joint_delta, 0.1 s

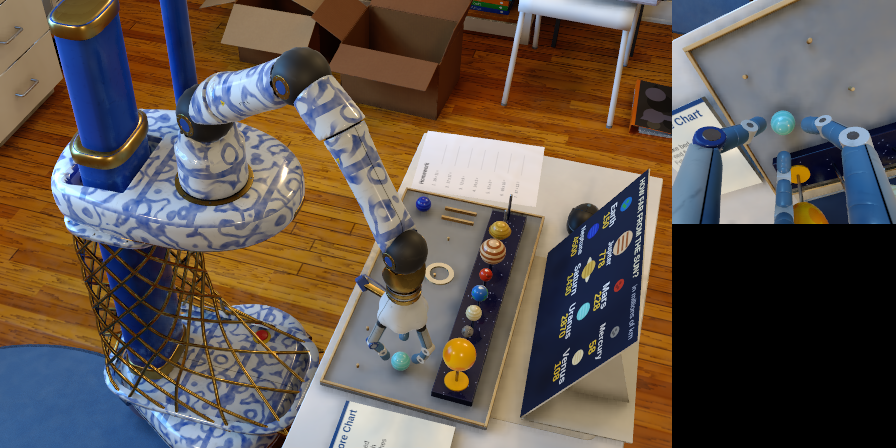R joints 25 46 -5 91 7 43 -71, 539 -238 66, 0 1 -100, 78 62 1, 46, tips 0 -31 147, 27 15 147, -27 15 147. Torso joints 518. Camera 782 -1259 1378, -24 68 -69, 95 31 -3

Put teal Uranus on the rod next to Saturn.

R502509501499500493499501t500500500i501500500m500500500
